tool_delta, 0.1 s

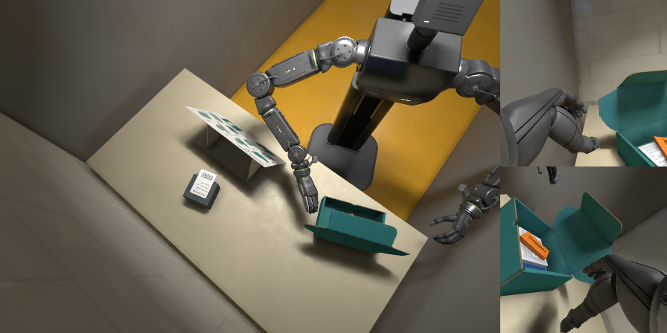R 168 1134 264, -1 87 -50, 39 -45 -80, 81, tips 13 -8 104, 17 85 106, 3 87 105, -10 87 102, -23 86 87. L 585 1065 141, -75 64 -16, 20 45 87, 44, tips 13 -11 105, 18 -67 105, 3 -68 105, -10 -68 102, -23 -70 92. Base. Camera 1264, -5 94 35, 100 6 0

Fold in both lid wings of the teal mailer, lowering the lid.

R485504494494511521492t500505501i500499500m500499500r500498500l500500500 L496481511510508481500t500500500i500500500m500500500r500499500l500501500 B500500500
